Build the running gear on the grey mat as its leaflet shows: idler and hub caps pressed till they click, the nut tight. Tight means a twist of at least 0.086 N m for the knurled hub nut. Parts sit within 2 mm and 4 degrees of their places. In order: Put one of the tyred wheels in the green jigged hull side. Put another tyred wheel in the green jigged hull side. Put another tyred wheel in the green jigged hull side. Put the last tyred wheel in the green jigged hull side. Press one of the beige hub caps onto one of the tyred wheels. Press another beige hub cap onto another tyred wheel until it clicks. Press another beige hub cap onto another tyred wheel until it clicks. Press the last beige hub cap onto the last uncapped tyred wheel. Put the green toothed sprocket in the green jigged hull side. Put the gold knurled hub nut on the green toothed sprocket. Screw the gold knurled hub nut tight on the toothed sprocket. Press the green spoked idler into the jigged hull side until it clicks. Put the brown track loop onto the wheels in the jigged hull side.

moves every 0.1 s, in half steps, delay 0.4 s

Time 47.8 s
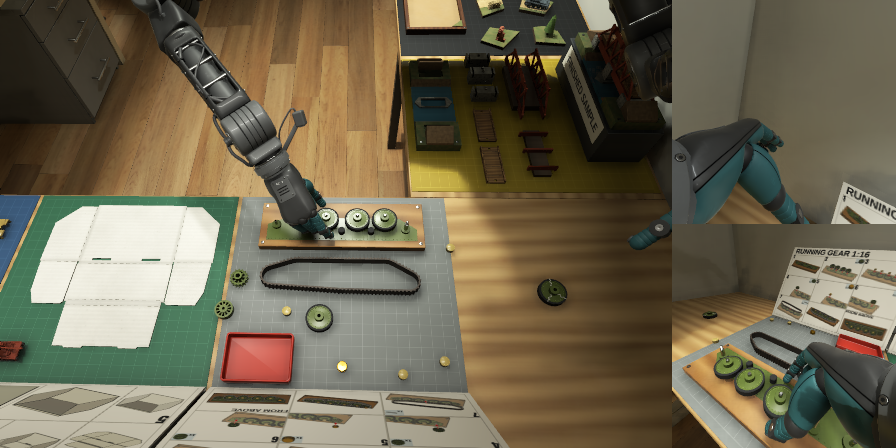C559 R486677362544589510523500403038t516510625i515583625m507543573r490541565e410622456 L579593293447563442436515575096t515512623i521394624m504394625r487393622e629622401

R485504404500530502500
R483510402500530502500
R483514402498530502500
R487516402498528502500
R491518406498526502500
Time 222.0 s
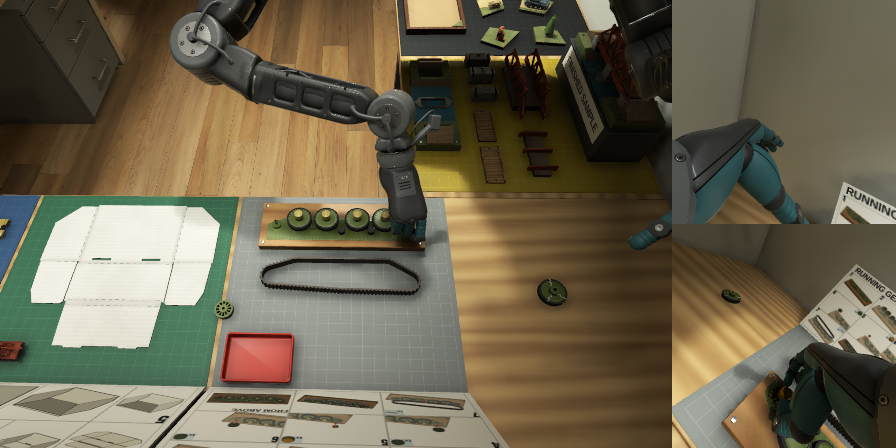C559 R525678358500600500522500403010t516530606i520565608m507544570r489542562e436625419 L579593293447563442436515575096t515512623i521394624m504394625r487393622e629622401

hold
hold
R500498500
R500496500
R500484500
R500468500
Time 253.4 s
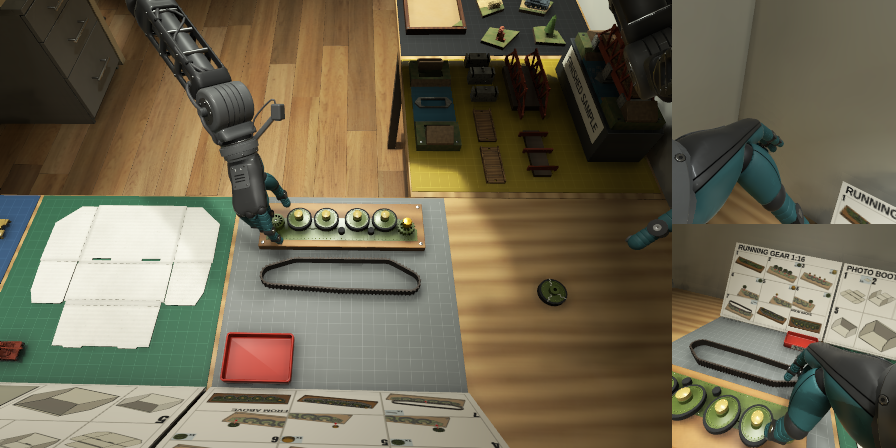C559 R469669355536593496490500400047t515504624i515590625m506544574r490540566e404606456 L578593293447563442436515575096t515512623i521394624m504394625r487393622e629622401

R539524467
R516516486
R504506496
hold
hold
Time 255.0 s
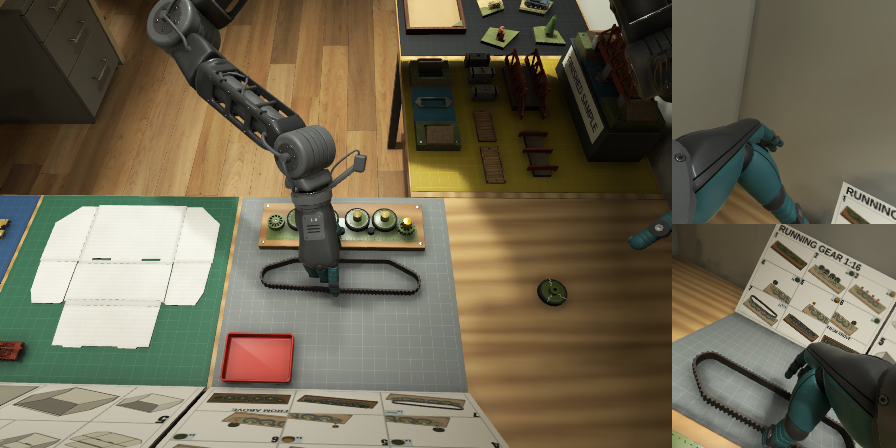C559 R492675335517599499497500400052t515501624i515592625m506544574r490540566e424623429 L579593293447563442436515575096t515512623i521394624m504394625r487393622e629622401

R502508500
R500504500
hold
Rt500506500i500494500
hold
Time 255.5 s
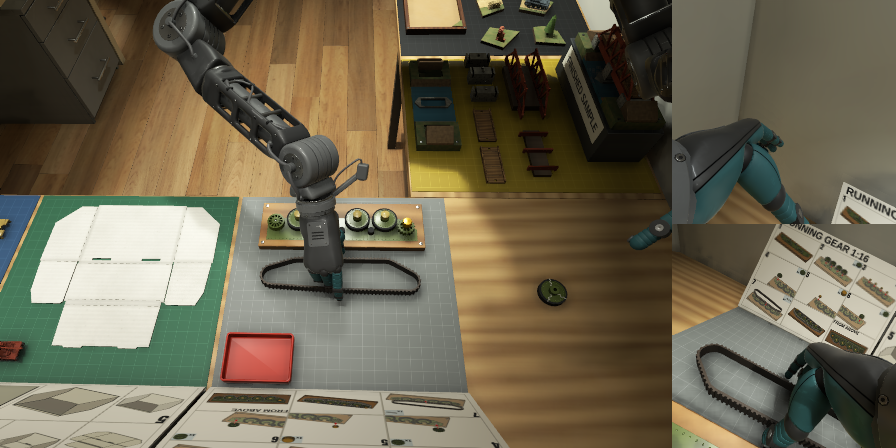C559 R494680335518598499497500400052t515501624i515592625m506544574r490540566e426626429 L579593293447563442436515575096t515512623i521394624m504394625r487393622e629622401

Rt500506500i500494500
Rt500505500i500494500
Rt500505500i500499500
Rt500507500i501493500m500500499r500500499
Rt500515499i501485499m500500497r500500497
Rt501521498i502478498
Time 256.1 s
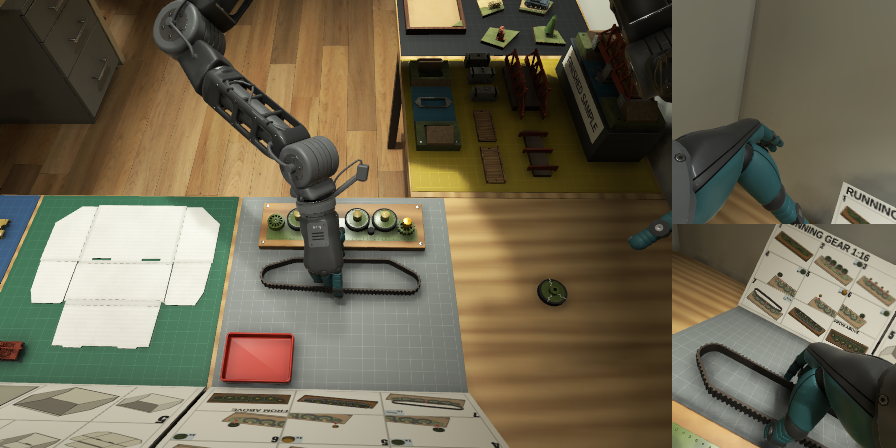C559 R494681335518598499497500400043t515507624i515586625m506544574r490540566e426626430 L579593293447563442436515575096t515512623i521394624m504394625r487393622e629622401

Rm500500497r500500497
Rt502522498i502478498m500500497r500500497
Rm500500497r500500497
Rm500500497r500500497
hold
R500496500m500500497r500501497
R500476504
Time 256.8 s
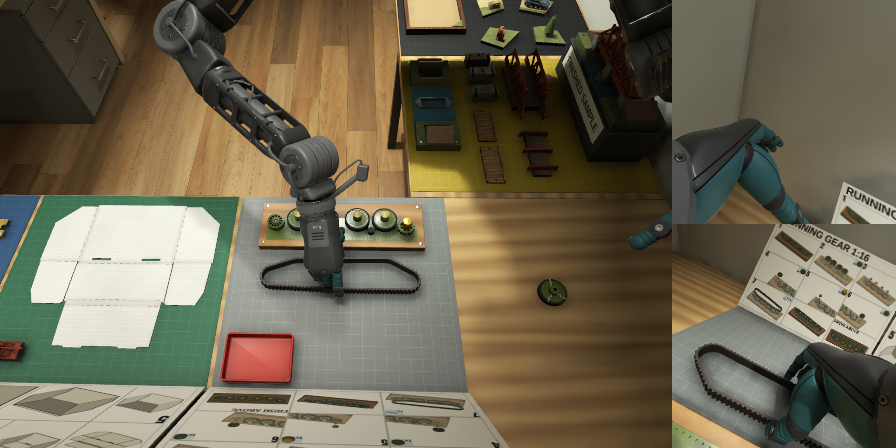C559 R493681335518598499496500400040t515509624i516584625m506544570r490540562e426626430 L579593293447563442436515575096t515512623i521394624m504394625r487393622e629622401

R500456510i501479497m500500497
R501450528r500501499
R501454546
R500464560m500501499r499501499
R500470564e467476529
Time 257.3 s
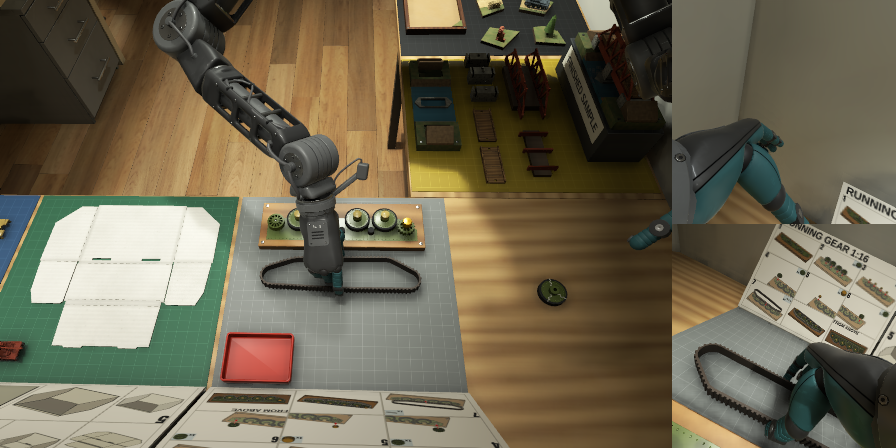C559 R494679336518598499497500400040t515508624i516584625m506544565r490541557e426625430 L579593293447563442436515575096t515512623i521394624m504394625r487393622e629622401

R502478568
R502484566
R502496560
R501502548502498500500
R501504526
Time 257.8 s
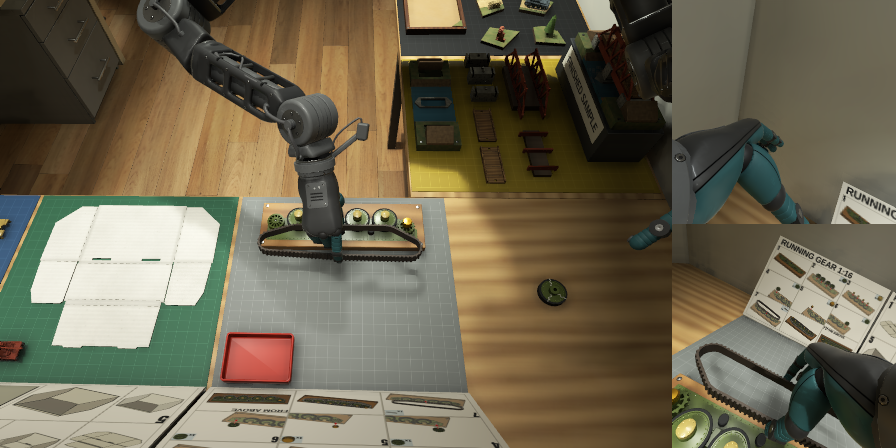C559 R494668348518598499497499400041t515508624i515584625m506545563r489543556e418620435 L579593293447563442436515575096t515512623i521394624m504394625r487393622e629622401

R500502508
hold
hold
hold
hold
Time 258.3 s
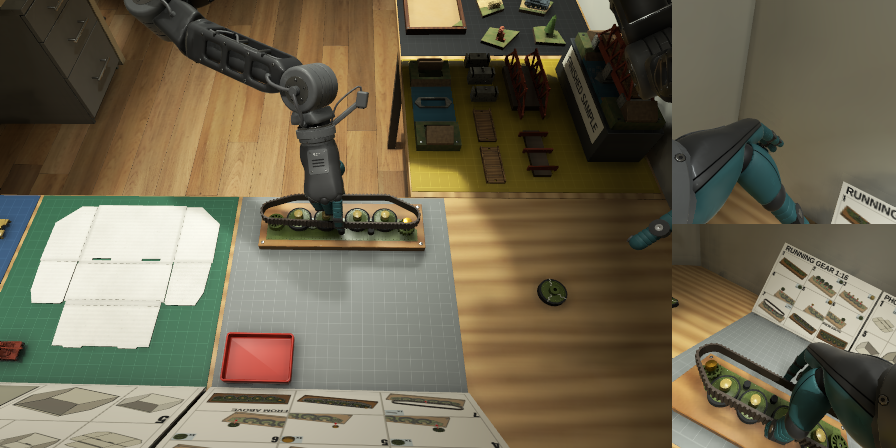C559 R494666362517598499497500400041t515508624i515584625m506545563r489543556e413617442 L579593293447563442436515575096t515512623i521394624m504394625r487393622e629622401

hold
R500502500
R502506500500502500500
R502510502
R502510502
R500510500
R500512500
R500512500
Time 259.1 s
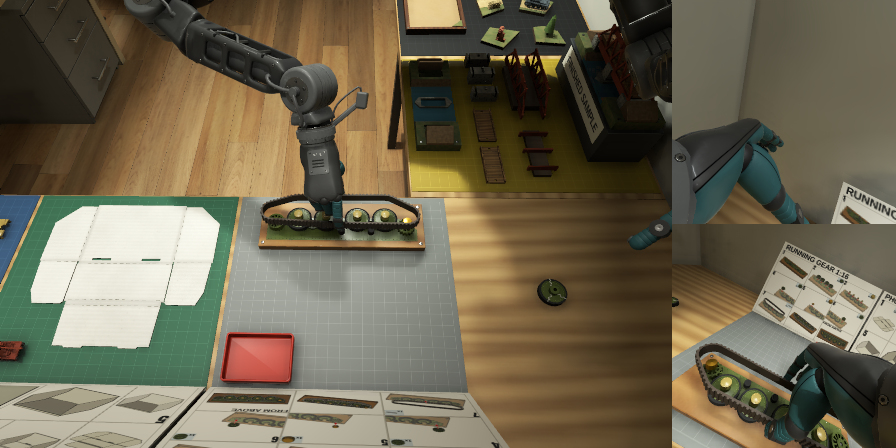C559 R494667362518598500497500400041t515508624i515584625m506545563r489543556e413618442 L579593293447563442436515575096t515512623i521394624m504394625r487393622e629622401

R500512500
R500512500
R500512500
R500510500
R502510500
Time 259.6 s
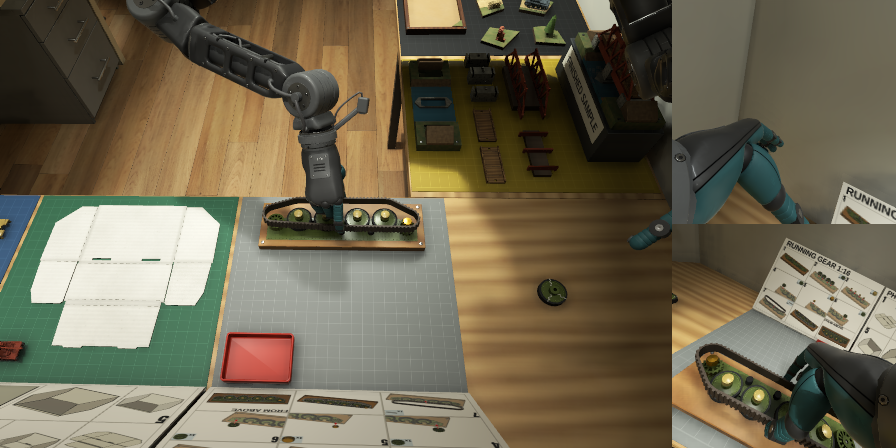C559 R494670362518598499497500400041t515508624i515584625m506545563r489543556e414619443 L579593293447563442436515575096t515512623i521394624m504394625r487393622e629622401

R502510500
R500512500
R498512500
R500512500
R500510500
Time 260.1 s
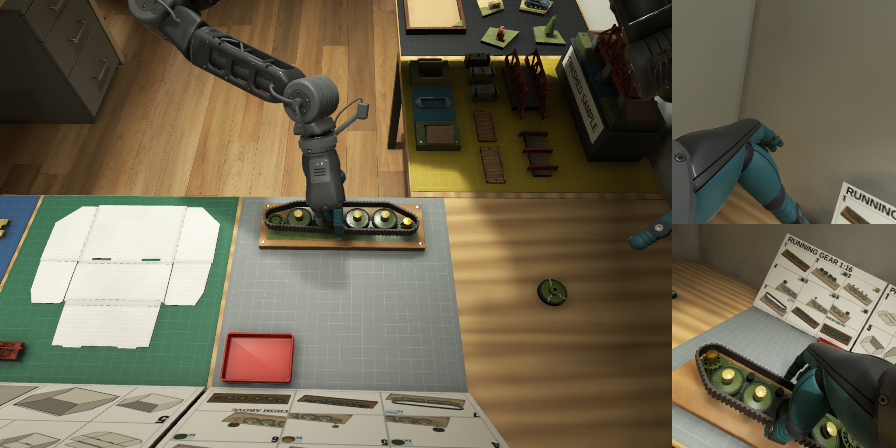C559 R494673362518598500497500400041t515508624i515584625m506545563r489543556e414620443 L579593293447563442436515575096t515512623i521394624m504394625r487393622e629622401

R500510500
R500508500
hold
hold
Rt501511500i501490500
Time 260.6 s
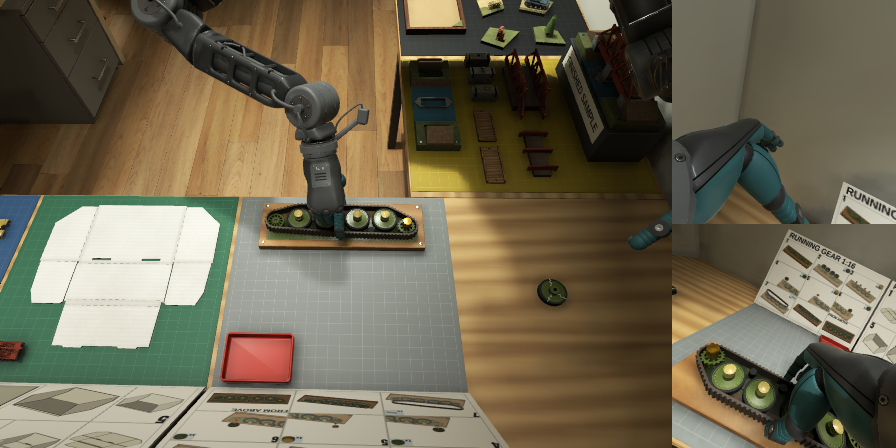C559 R494676362518598500497500400041t516508624i515584625m506545563r489543556e415621443 L579593293447563442436515575096t515512623i521394624m504394625r487393622e629622401

Rt499500500i500500501
Rt500498500i500502500
Rt500496500i500504500
Rt500494500i500507500m500499503r500499502
Ri500506500m500499506r500499505
Rt500498500m500500506r501499505
Rm500500506r501499506
Rt500501500m500500505r500499505
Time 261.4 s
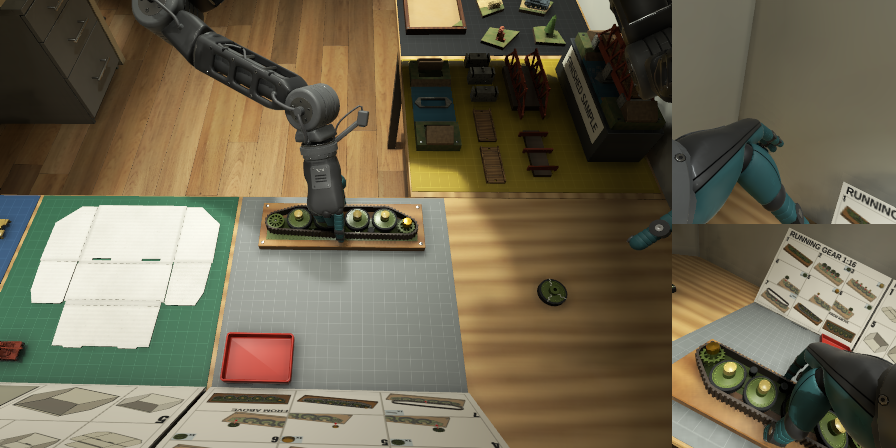C559 R494677362518598500496500400047t515504624i515587626m506545563r489543556e415622443 L579593293447563442436515575096t515512623i521394624m504394625r487393622e629622401

Ri500499500r500499504
R500484500m500500502
R500458500
R492430496500502498500
R482412491500504494500e482458499
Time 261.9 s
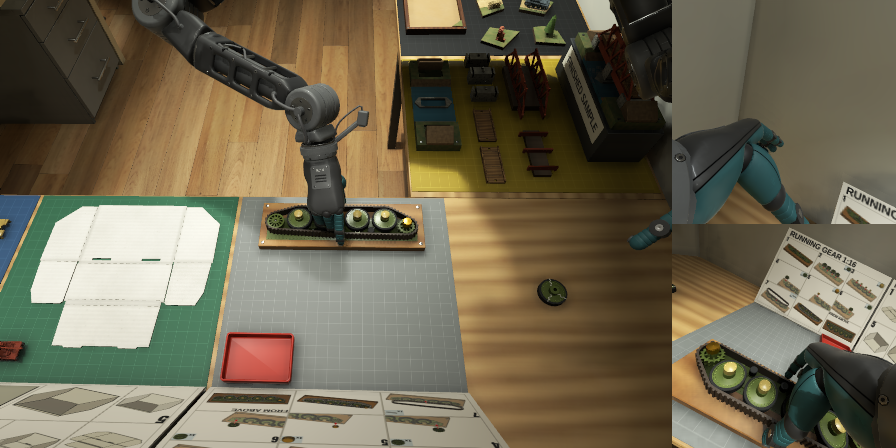C559 R494677362518598500496500400052t515501624i515592626m506544573r490540564e415622443 L579593293447563442436515575096t515512623i521394624m504394625r487393622e629622401

R467404483498508488500
R449406476497514480500
R439414472497516476500
R437418470497516474500
R447432474497514478500
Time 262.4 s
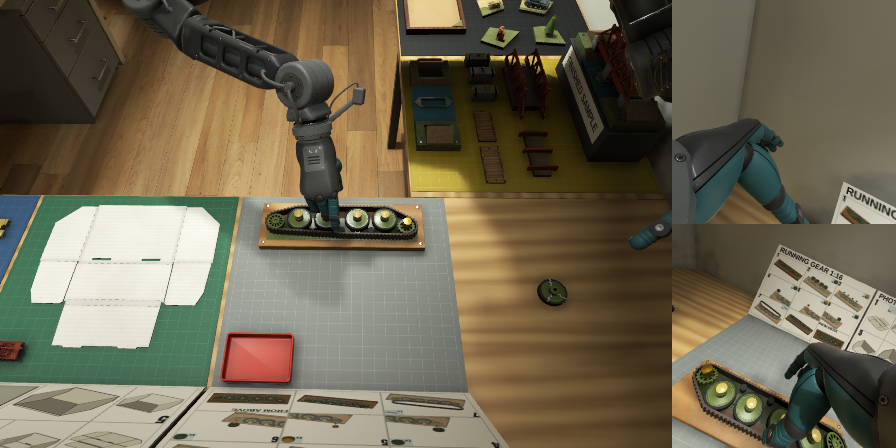C559 R492661361521598498494500400051t515502624i515591626m506544574r490540566e412616443 L579593293447563442436515575096t515512623i521394624m504394625r487393622e629622401

R461452481498510484500
R480472489500506490500
hold
hold
hold
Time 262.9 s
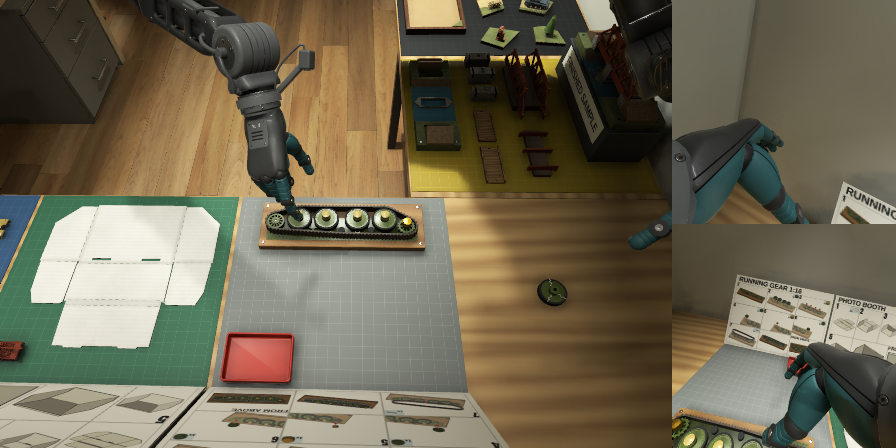C559 R478640353539592492481500402051t515502624i515591626m506544574r490540566e405604451 L578593293447563442436515575096t515512623i521394624m504394625r487393622e629622401

hold
R500500500
hold
hold
hold
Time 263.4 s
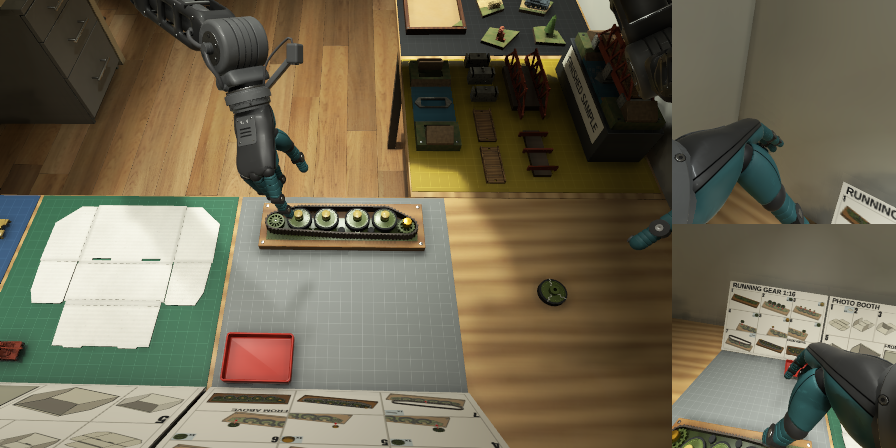C559 R477638352542591492480500402051t515502624i515591626m506544574r490540566e404602452 L579593293447563442436515575096t515512623i521394624m504394625r487393622e629622401

hold
hold
hold
hold
hold
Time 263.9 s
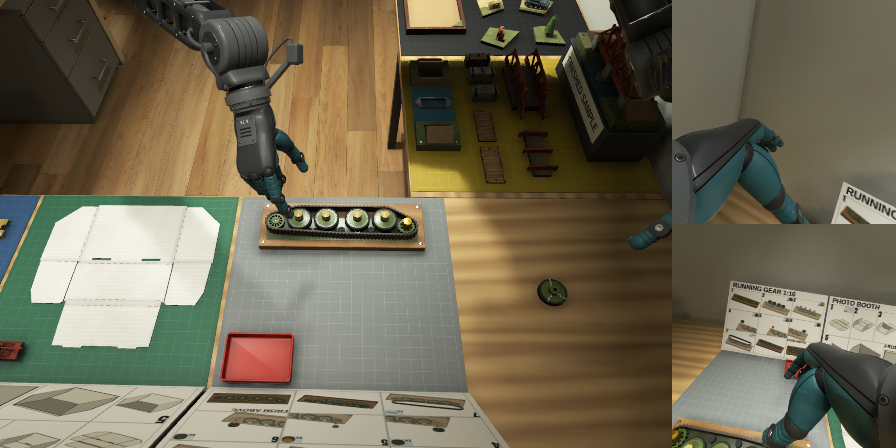C559 R477638352542591492480500402051t515502624i515591626m506544574r490540566e404602452 L579593293447563442436515575096t515512623i521394624m504394625r487393622e629622401

done
